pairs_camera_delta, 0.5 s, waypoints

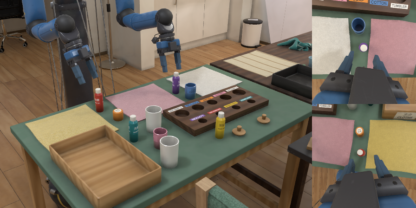R -268 -103 1420, 37 91 17, -60 38 -71, 60. L 70 -159 1595, 16 97 18, -88 22 -43, 60. Base. Camera 1458, -1 -89 -46

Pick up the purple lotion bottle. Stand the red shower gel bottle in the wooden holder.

R: position x=+15 y=+30 z=+20 rotation rx=-2.0 ry=-1.0 rz=-3.1 | L: position x=+8 y=+10 z=-2 rotation rx=-5.0 ry=+1.4 rz=-2.3
